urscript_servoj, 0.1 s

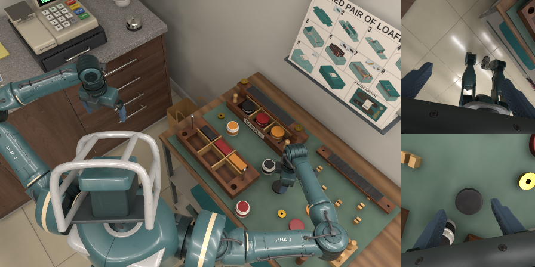R joints 94 75 -102 102 -90 83 -67, 423 -407 70, 0 0 -100, -100 -8 0, 72. L joints 149 48 -117 109 131 -98 54, 356 216 344, 0 0 -100, 0 -100 0, 110. Torso joints 388. Base. Camera -206 -276 1254, 53 16 -83, 28 -96 0
servoj([1.6486, 1.3093, -1.7747, 1.7820, -1.5780, 1.4441, -1.1780]) # right
rq_move(89) # right
servoj([2.6024, 0.8377, -2.0381, 1.8958, 2.2896, -1.7071, 0.9474]) # left
rq_move(0) # left
set_torso([0.388])
set_base([0.000, 0.000, 0.0000])

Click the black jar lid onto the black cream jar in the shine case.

servoj([1.6440, 1.3089, -1.7760, 1.7775, -1.5796, 1.4386, -1.1907]) # right
set_base([0.000, 0.000, -0.0002])
